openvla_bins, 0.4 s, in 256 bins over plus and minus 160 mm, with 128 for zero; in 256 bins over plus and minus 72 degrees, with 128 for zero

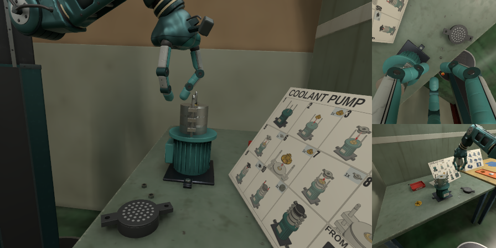R -25 -67 452, -4 97 22, -99 -1 -13, 25, tips 0 -20 153, 19 11 153, -18 10 153. Base. Camera 287, 5 -97 -23

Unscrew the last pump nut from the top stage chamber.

155 103 198 129 108 123 32 128 128 128 127 128 128 128 128 128 128 128 128
